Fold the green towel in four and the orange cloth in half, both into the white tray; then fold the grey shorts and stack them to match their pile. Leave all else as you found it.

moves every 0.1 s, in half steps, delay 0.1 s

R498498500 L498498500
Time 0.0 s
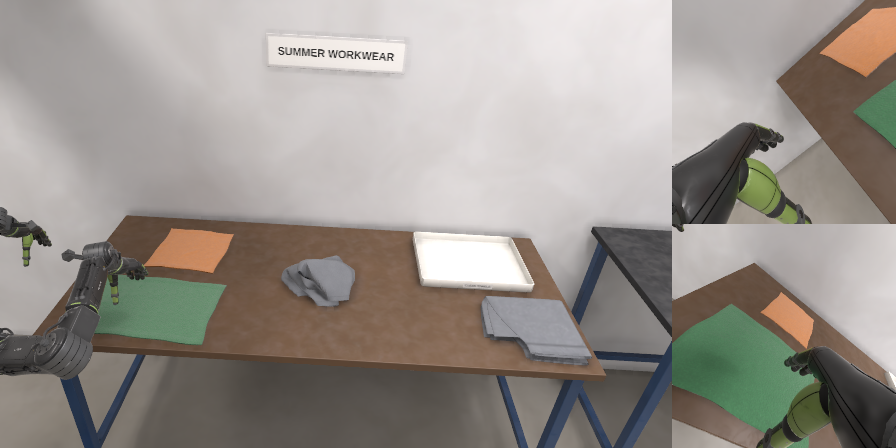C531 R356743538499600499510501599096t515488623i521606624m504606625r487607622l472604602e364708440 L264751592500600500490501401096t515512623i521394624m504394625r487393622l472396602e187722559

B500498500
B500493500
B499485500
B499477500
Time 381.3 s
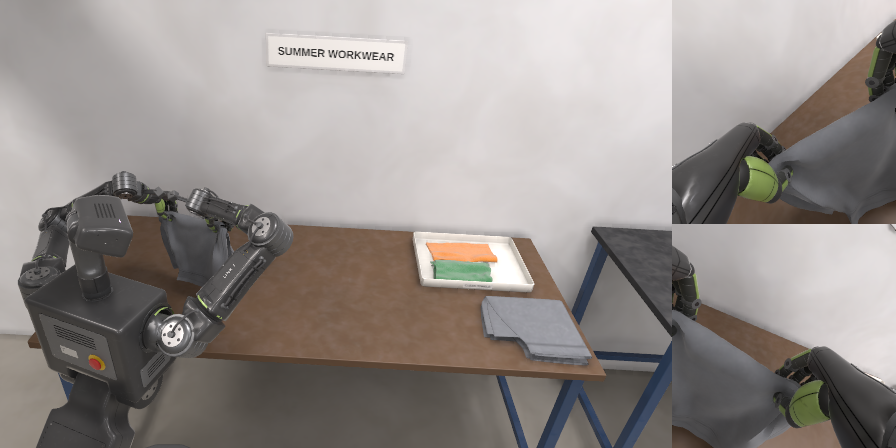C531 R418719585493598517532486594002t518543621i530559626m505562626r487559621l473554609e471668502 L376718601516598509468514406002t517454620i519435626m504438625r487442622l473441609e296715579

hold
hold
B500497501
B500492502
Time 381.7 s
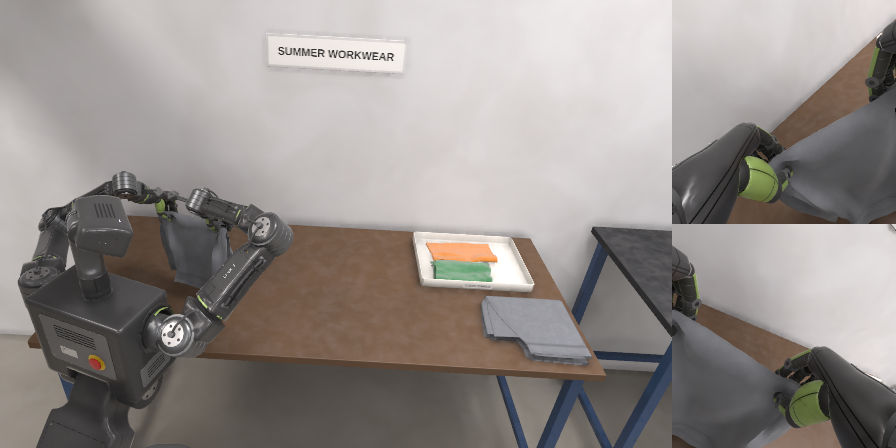C531 R418719585493598517532486594002t518543621i530559626m505562626r487559621l473554609e471668502 L376718601516598509468514406002t517454620i519435626m504438625r487442622l473441609e296715579

B500487502
B500482503
B500477504
B501473505
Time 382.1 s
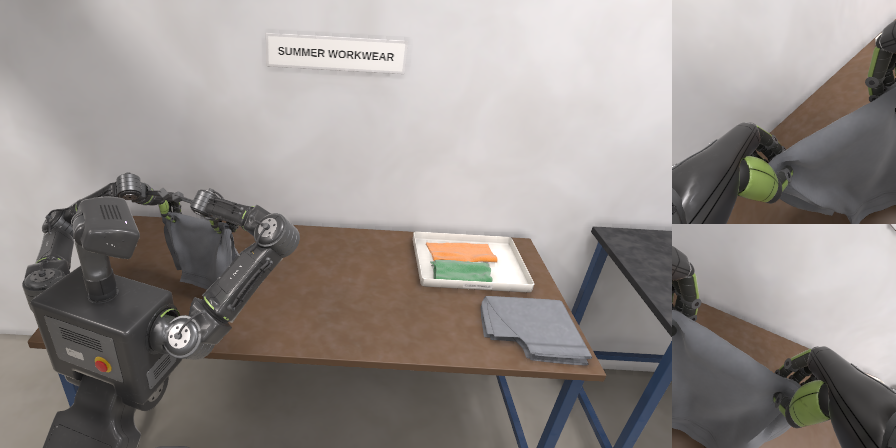C531 R423719583493598517531486594002t518543621i530559626m505562626r487559621l473554609e478668501 L382718599516598509469514406002t517454620i519435626m504438625r487442622l473441609e302715576

B501469506
B500464506
B500459507
B501456508
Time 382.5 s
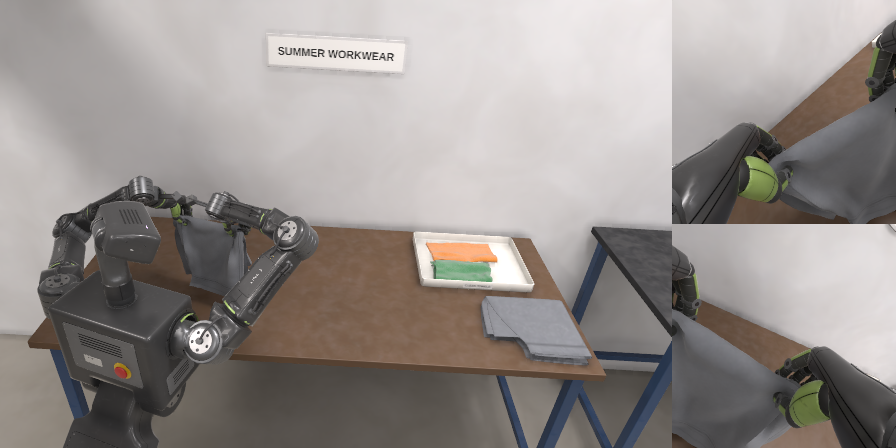C531 R435719579493598516529486595002t518543621i530559626m505561626r487559621l473554609e491668497 L393719594516598510471514405002t517454620i519435626m504438625r487442622l473441609e314715569

B501452509
B501449509
B501445510
B501442511
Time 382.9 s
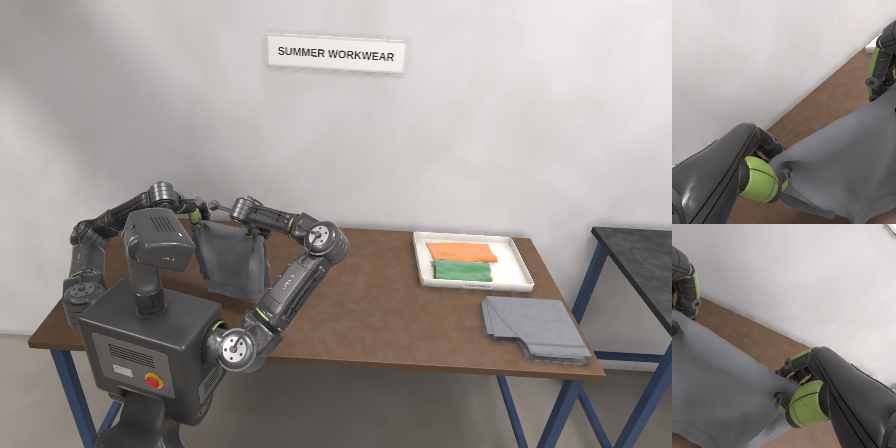C531 R453719573492598516527486595002t518543621i530559626m505561626r487559621l473554609e511668494 L411718587516598510473514405002t517454620i519435626m504438625r487442622l473441609e332715560

B501438512
B501436512
B502435512
B502433512
